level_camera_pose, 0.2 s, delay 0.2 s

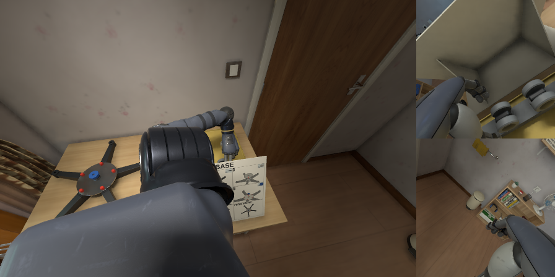R 490 238 -245, 0 100 0, 95 0 32, 96, tips 15 -12 123, 21 106 124, 4 106 125, -13 107 122, -28 104 102. L 86 649 452, 0 100 0, -18 0 98, 62, tips 14 -8 124, 23 -85 125, 6 -85 126, -10 -40 66, -22 -39 59. Base. Head 72 48. Camera 770, 0 74 67, 100 0 0
R622559189500600500595500532096t500500500i500500500m500500500r500500500l500500500 L522662363500600500482500598062t500500500i500500500m500500500r500500500l500500500 B500500500 E500500

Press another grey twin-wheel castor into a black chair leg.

L521668363500600500482500598063t500501500m500499500
